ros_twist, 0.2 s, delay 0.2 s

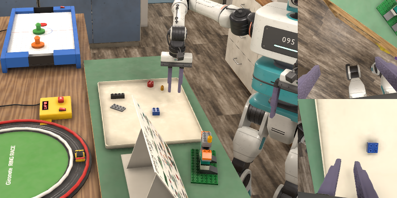R 276 -406 111, 1 0 -100, 56 -83 1, 30. L 414 151 253, 0 0 -100, 0 -100 0, 128. Base. Camera 1664 483 1042, -69 -51 -51, -60 80 2

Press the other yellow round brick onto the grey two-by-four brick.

right_twist: {linear: {x: -0.140, y: -0.177, z: -0.045}, angular: {x: 0.00, y: 0.00, z: 0.00}}
right_gripper: {position: 0.030}
left_twist: {linear: {x: 0.000, y: 0.000, z: 0.000}, angular: {x: 0.00, y: 0.00, z: 0.00}}
left_gripper: {position: 0.128}
cmd_vel: {linear: {x: 0.000, y: 0.000}, angular: {z: 0.00}}
